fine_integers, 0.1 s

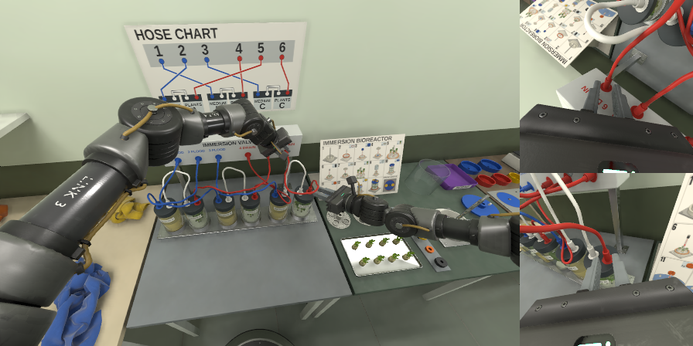R 621 -233 191, 70 59 -40, 65 -76 1, 22. L 733 -98 306, 44 -48 -76, -10 81 -57, 22. Base. Head 0 45. Camera 133 -1 782, 71 0 -71, 0 -100 0
62107,-23259,19111,-22091,-8146,-14550,2173,73250,-9782,30587,-3192,25954,-7927,2208,0,0,0,-13,7817

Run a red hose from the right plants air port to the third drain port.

59077,-25512,20169,-22216,-8875,-14110,2173,71159,-8449,33979,-3185,25983,-7931,2208,-14,0,-3,-10,7817
